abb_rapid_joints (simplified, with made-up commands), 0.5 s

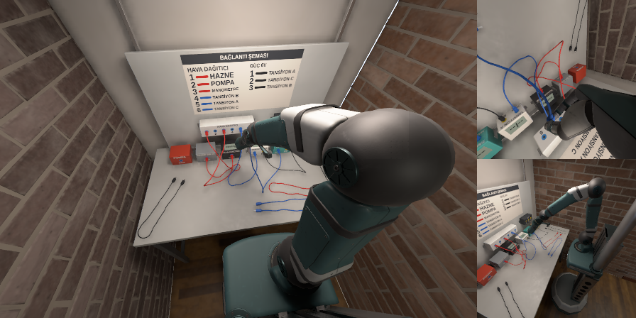R joints -10 2 130 7 -96, 543 45 294, 66 -50 -56, 20 84 -51, 0, tips 18 37 124, 16 60 125, 6 45 63. Torso joints 724. Base. Head -7 50. Camera 17 164 811, 64 -8 -77, -12 -99 0
MoveAbsJ [-9.5,1.7,129.8,7.3,-95.8], v10, fine, tool0;
g_MoveTo 0.2;
Set_thumb [18.3,36.9,124.1];
Set_index [15.6,59.6,125.0];
Set_middle [6.1,44.6,62.7];
Set_torso [723.9];
Set_base [0.0,0.0,0.0];
Set_head [-6.8,50.1];

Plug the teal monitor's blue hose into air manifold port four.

MoveAbsJ [-14.6,23.1,118.4,-6.4,-101.7], v300, fine, tool0;
g_MoveTo 0.0;
Set_thumb [16.4,58.9,115.1];
Set_index [20.0,35.8,114.3];
Set_middle [6.0,44.7,62.8];
Set_base [-0.1,0.0,0.0];
